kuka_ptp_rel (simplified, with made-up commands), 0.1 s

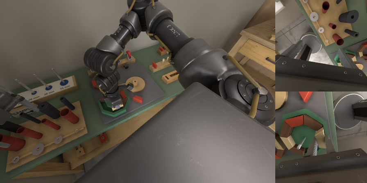R joints 101 18 -113 127 -68 -3 118, 393 -135 948, 0 0 -100, -98 20 0, 24. L joints 125 26 -112 123 -68 23 -138, 440 180 1110, 0 0 -100, 61 -80 0, 110. Torso joints 779. Camera 106 -46 1464, 45 -37 -82, -64 -77 0

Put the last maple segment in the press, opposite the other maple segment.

R: PTP_REL {A1 -0.88, A2 -0.22, A3 -0.37, A4 -0.67, A5 0.12, A6 -0.82, A7 -0.46}
R: GRIP(0.0)
L: PTP_REL {A1 0.01, A2 0.06, A3 0.00, A4 0.07, A5 0.00, A6 -0.02, A7 0.01}
